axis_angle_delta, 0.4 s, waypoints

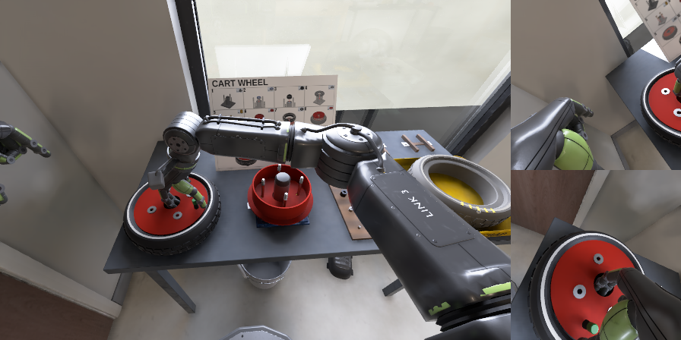R 437 149 73, -11 -29 -95, 30 90 -31, 72, tips 15 3 124, 24 90 125, 7 90 125, -10 40 66, -21 39 59. L 400 405 247, -1 -1 -100, -100 0 1, 71, tips 15 12 123, 16 -105 124, 6 -44 74, -10 -40 66, -21 -39 60. Base. Head -4 45. Camera 103 -2 523, 70 -5 -71, -7 -100 0

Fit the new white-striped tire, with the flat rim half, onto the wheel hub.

right position: 0.4 -0.4 4.4; rotation: 0.50 0.17 -0.85 3.6; gripper: 7.4; thumb: 0.0 0.0 0.0; index: 0.0 0.1 0.0; middle: 0.0 0.2 0.0; ring: 0.0 0.0 0.0; little: 0.0 0.0 0.0
left position: 0.0 -1.4 -2.3; rotation: -0.76 -0.18 0.62 6.8; gripper: 7.2; thumb: 0.0 0.0 0.0; index: 0.0 0.1 0.1; middle: 0.0 0.0 0.0; ring: 0.0 0.0 0.0; little: 0.0 0.0 0.0
base: 0.0 0.0 0.0
